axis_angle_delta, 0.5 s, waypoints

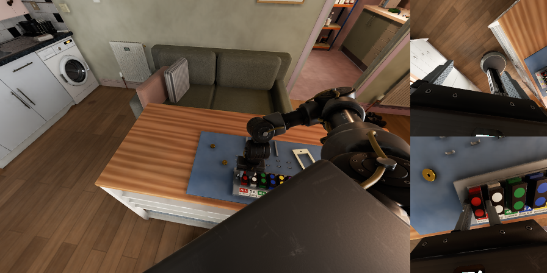R 308 -360 75, 0 0 -100, -62 -79 0, 32. L 463 432 568, 0 0 -100, 0 -100 0, 110. Base. Head -29 50. Camera 118 -37 739, 57 -31 -76, -48 -88 0

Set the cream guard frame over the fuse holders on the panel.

right position: -2.4 -5.6 5.7; rotation: 0.03 -0.13 0.99 2.3; gripper: 7.2
left position: 0.0 -0.1 0.0
base: 0.0 0.0 0.0
